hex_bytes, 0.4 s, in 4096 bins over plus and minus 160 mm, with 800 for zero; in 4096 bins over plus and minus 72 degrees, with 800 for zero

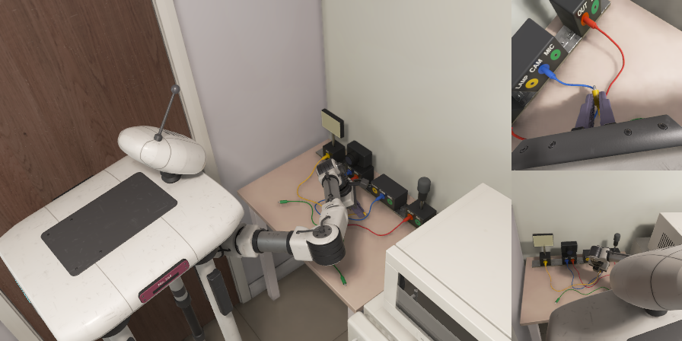R 180 1315 1186, 45 89 -7, -10 -2 -99, 10. Base. Camera 1378, -10 67 74, 99 14 0

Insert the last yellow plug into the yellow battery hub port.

80A60F7BD8CC7FE674FFF800800800
